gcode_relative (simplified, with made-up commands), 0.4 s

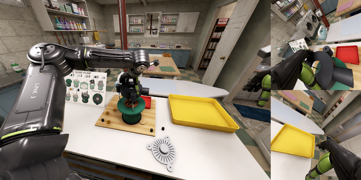R 578 -239 1209, -1 0 -100, 100 -4 -1, 96, tips 15 -12 123, 21 106 124, 4 106 125, -13 107 122, -28 104 102. L 501 280 1136, 2 5 -100, -52 -85 -5, 96, tips 16 24 117, 22 -116 118, 3 -116 120, -12 -112 118, -28 -108 99. Base. Camera 103 42 1424, 74 39 -55, 47 -88 0

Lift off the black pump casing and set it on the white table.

T2 G91 G1 X-13.7 Y15.3 Z14.1 A0.0 B0.1 C-0.7 S96.0
T2 M100 (thumb) -0.6 -4.5 0.9
T2 M100 (index) -0.7 3.0 0.3
T2 M100 (middle) 1.1 1.4 0.0
T2 M100 (ring) 0.3 1.1 0.2
